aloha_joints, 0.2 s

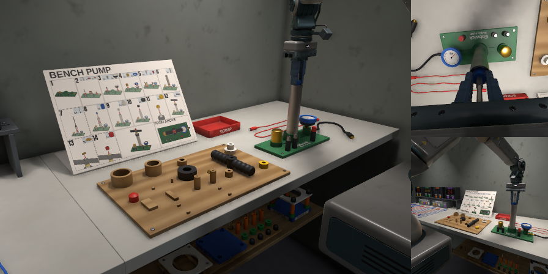R joints 14 40 -16 81 11 60 -35, 601 -238 206, 0 0 -100, -6 100 0, 21. Torso joints 542. Base. Camera -61 591 386, 77 -54 -34, -58 -81 0
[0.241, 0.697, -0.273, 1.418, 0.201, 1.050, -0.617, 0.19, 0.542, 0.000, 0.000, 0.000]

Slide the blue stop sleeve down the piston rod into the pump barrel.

[0.241, 0.697, -0.273, 1.419, 0.201, 1.050, -0.617, 0.30, 0.542, 0.000, 0.000, 0.000]
